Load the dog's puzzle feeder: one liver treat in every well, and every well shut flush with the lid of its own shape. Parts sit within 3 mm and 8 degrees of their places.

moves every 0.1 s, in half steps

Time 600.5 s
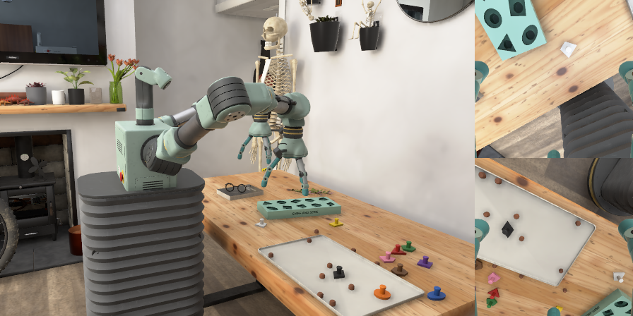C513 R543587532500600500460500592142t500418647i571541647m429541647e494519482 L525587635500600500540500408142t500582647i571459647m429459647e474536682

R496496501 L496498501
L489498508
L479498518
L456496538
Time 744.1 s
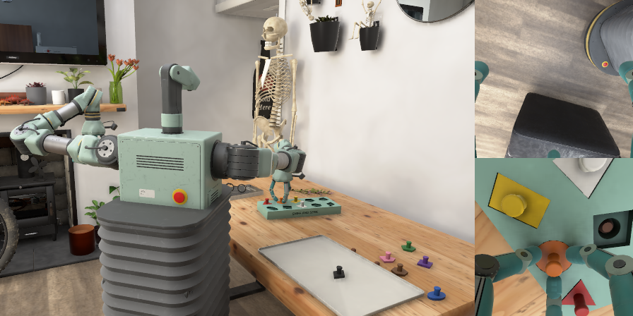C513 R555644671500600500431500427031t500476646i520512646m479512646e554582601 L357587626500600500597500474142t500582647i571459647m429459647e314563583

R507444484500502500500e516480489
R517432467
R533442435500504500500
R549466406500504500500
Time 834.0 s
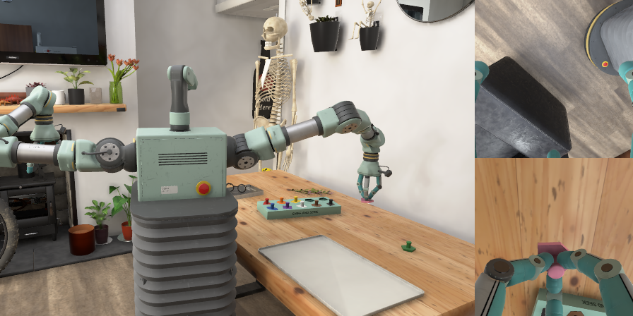C513 R635623621500600500400500507008t500491645i510507645m488508645e592538571 L328587586500600500597500524142t500582647i571459647m429459647e311563528

R460504584500588500500
R460506586500588500500
R460506586502588500500
R462506586502590500500
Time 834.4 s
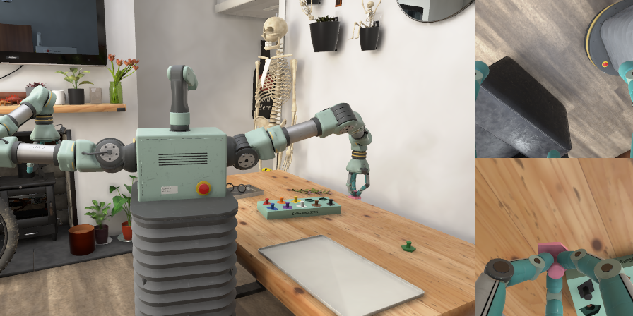C513 R628624636500600499418501557008t500491645i510507645m488508645e592540582 L328587586500600500597500524142t500582647i571459647m429459647e311563528

R462508586502590500500e501538555
R462508584502588502500e503548554
R461510582502584502500
R463510578502580500500
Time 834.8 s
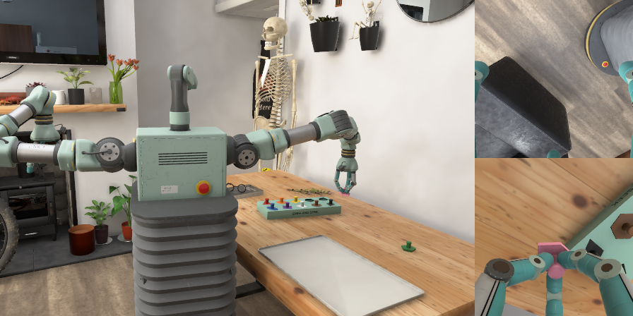C513 R622626652500600500459500591008t500491645i510507645m488508645e592548591 L328587586500600500597500524142t500582647i571459647m429459647e311563528

R467510567500572500500
R473508557500560500500
R478506548502552500500
R480506546502550500500e480500550
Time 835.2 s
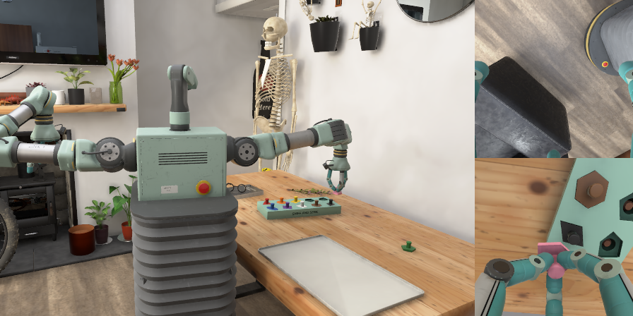C513 R617628663500600499497501600008t500491645i510506645m488508645e591556599 L328587586500600500597500524142t500582647i571459647m429459647e311563528

R476506551502556500500e469478564
R471508558502560500500e459470578
R467516567502566500500e454488585
R464522573502570500500
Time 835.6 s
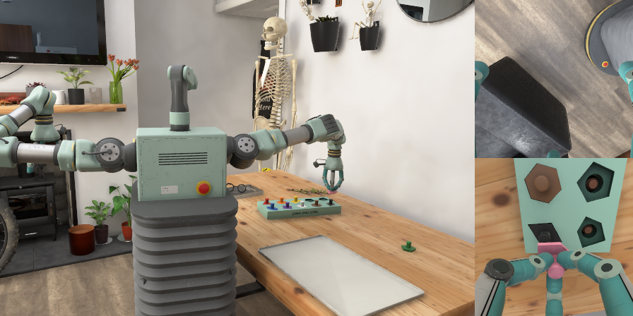C513 R613630673500600500533500594008t500491645i510506645m488508645e585552612 L328587586500600500597500524142t500582647i571459647m429459647e311563528

R466526571502562500500
R473524557502542500500
R482516538502522500500i466483470m533481470
R491508518
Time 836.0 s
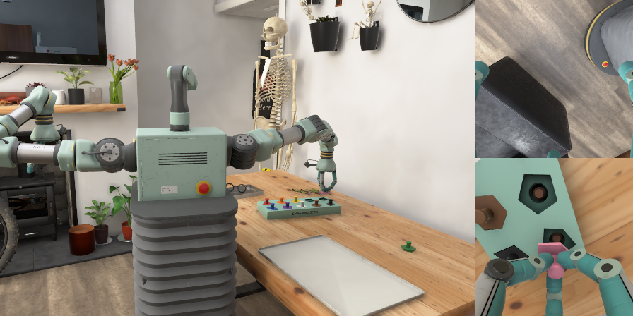C513 R608635685500600500559500581008t500491645i510506645m488508645e577555624 L328587586500600500597500524142t500582647i571459647m429459647e311563528

hold
hold
R499496496
hold
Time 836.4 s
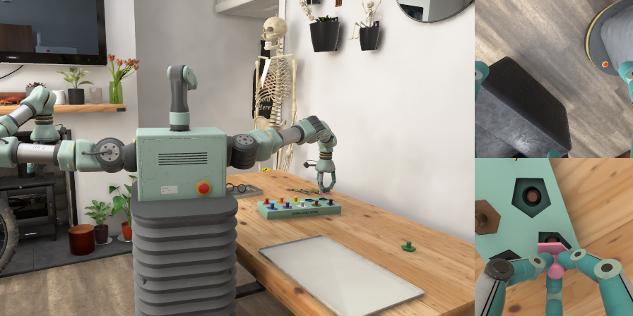C513 R607636686500600500560500580008t500491645i510507645m488508645e577556625 L328587586500600500597500524142t500582647i571459647m429459647e311563528

R499502496500502500500
R495518495498506502500e488504510
R495530493498510502500e479502522
R497534494500510500500e478502526
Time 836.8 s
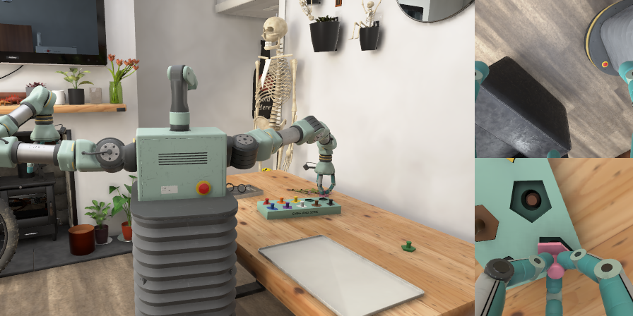C513 R607639685499600499563501578008t500491645i510507645m488508645e575556627 L328587586500600500597500524142t500582647i571459647m429459647e311563528

R499530496t499523485m533481471e481504521
R499524496e481504521
R499516496e482504523
hold
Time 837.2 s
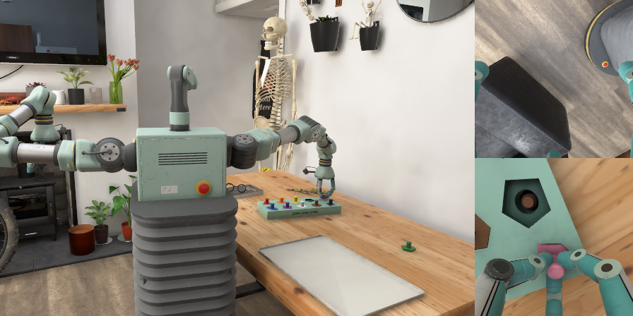C513 R607644685500600500565500576008t500491645i510507645m488508645e572556630 L328587586500600500597500524142t500582647i571459647m429459647e311563528

R500500498
hold
hold
R499498496t500516491i476488483m524486483
Rt500504498i494497497m506496497
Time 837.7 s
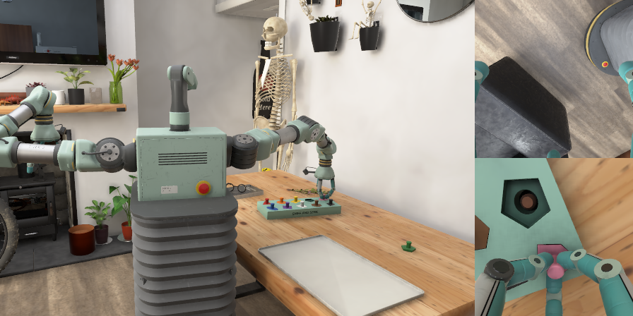C513 R607644685500600500565500576008t500491645i510507645m488507645e572556631 L328587586500600500597500524142t500582647i571459647m429459647e311563528

Rt500499500i501500500m499500500
Rt500498500i502501500m498501500
R500498498t500497500i502502500m498502500
Rt500494500i504503500m496503500
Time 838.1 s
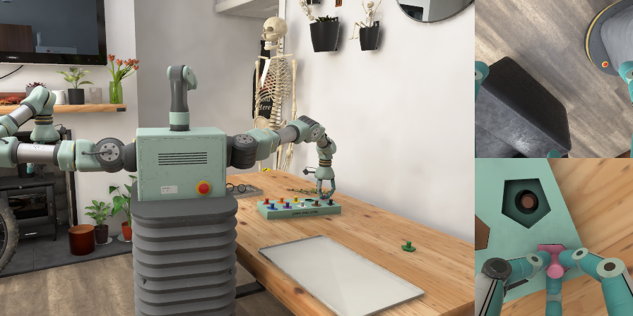C513 R607644685500600500565500576013t500488646i512508646m485509646e572556631 L328587586500600500597500524142t500582647i571459647m429459647e311563528

Rt500489500i508505500m492505500
R498494498i507503501m494503501
R498480498t500494501m497501501
R501464496500496500500
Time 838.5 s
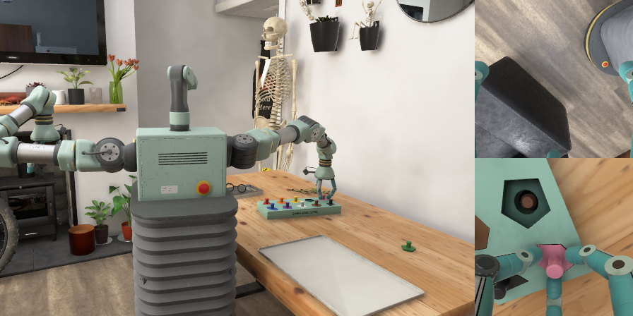C513 R607644685500600500565500576031t500477646i520512646m479513646e572556631 L328587586500600500597500524142t500582647i571459647m429459647e311563528

R507442481500484500500
R517432458500470500500
R534442425500456500500
R549464396500448500500
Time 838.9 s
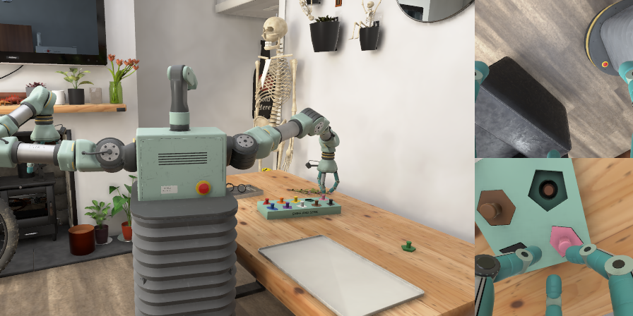C513 R609634679500600500552500585031t500476647i520512647m479512647e576547624 L328587586500600500597500524142t500582647i571459647m429459647e311563528

R558486378498444500500
R557494374498442500500
R558498376498442500500
R557498374500442500500
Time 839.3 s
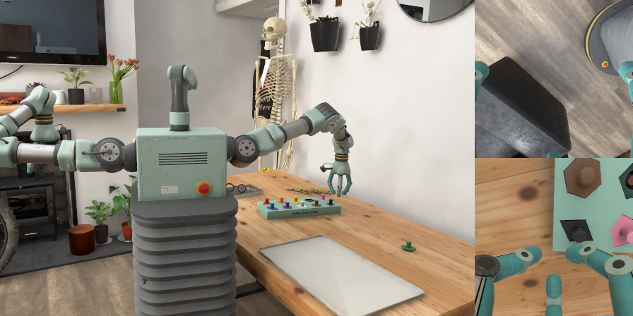C513 R620632658500600500520500598031t500476647i520512647m479512647e585541605 L329587586500600500597500524142t500582647i571459647m429459647e311563528

R557498374500442500500
R557496372500442498500
R559496372498442498500
R559496372498442498500
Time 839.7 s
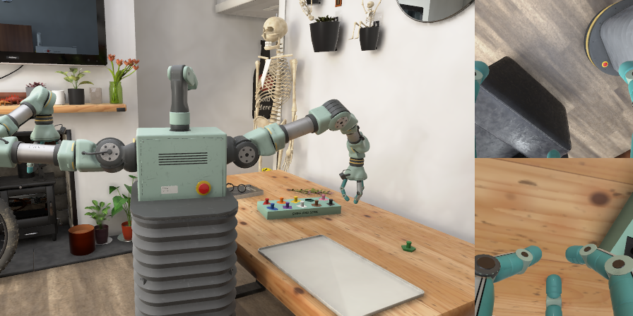C513 R628632639500600501488499599031t500476647i520512647m479512647e589537590 L328587586500600500597500524142t500582647i571459647m429459647e311563528

R559498374498442500500
R561496374498442500500
R559498374498442500500
R559496374500442500500
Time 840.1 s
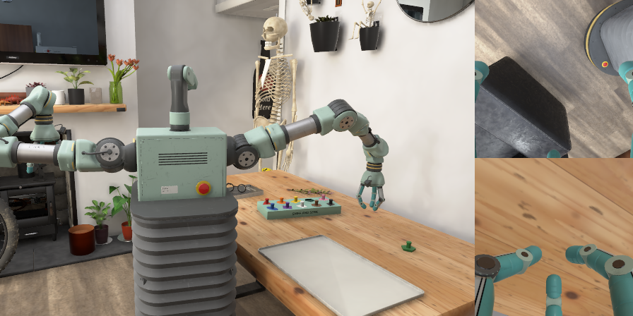C513 R640632614500600500451500587031t500476647i520512647m479512647e592537579 L328587586500600500597500524142t500582647i571459647m429459647e311563528

R559498374500442498500
R559498374500442498500
R559504374498442498500
R558510376498442500500e515550445
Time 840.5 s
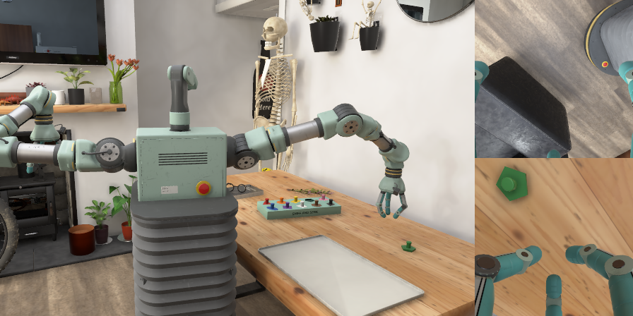C513 R651633591500600500424500565031t500476647i520512647m479512647e593541568 L328587586500600500597500524142t500582647i571459647m429459647e311563528

R555522383500446500500
R549536396500454500500
R534542425500470498500
R519538458498484498500
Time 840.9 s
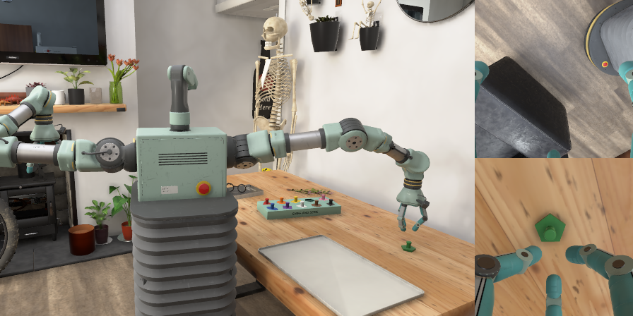C513 R660638573500600501409500540031t500476647i520512647m479512647e596553560 L328587586500600500597500524142t500582647i571459647m429459647e311563528

R507524483
hold
hold
hold
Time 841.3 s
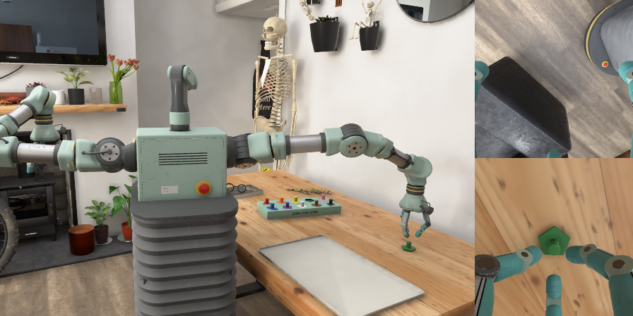C513 R661642571500600500408500538031t500476647i520512647m479512647e596556560 L328587586500600500597500524142t500582647i571459647m429459647e311563528

hold
R500508498
R500520498
R500538498
R500548498
